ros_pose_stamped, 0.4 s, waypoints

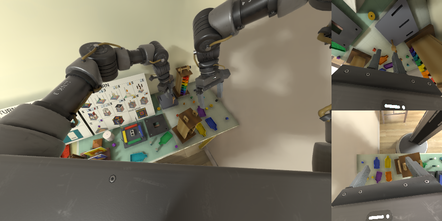R 433 -185 313, -40 -30 -87, -59 81 0, 100. L 600 4 148, -2 -24 -97, 88 -47 10, 32. Base. Camera 119 4 708, 53 3 -85, 5 -100 0
right_pose: {position: {x: 0.4331, y: -0.1851, z: 0.3131}, orientation: {x: 0.300, y: -0.918, z: 0.080, w: 0.246}}
right_gripper: {position: 0.0998}
left_pose: {position: {x: 0.5998, y: 0.0038, z: 0.1482}, orientation: {x: 0.855, y: 0.505, z: -0.068, w: 0.098}}
left_gripper: {position: 0.0320}
base: {forward: 0.0000, left: 0.0000, turn_left: 0.000}

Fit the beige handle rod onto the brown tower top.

right_pose: {position: {x: 0.4332, y: -0.1856, z: 0.3128}, orientation: {x: 0.300, y: -0.918, z: 0.080, w: 0.246}}
left_pose: {position: {x: 0.6227, y: -0.0231, z: 0.1199}, orientation: {x: 0.724, y: 0.678, z: -0.095, w: 0.091}}
base: {forward: -0.0001, left: 0.0000, turn_left: 0.000}
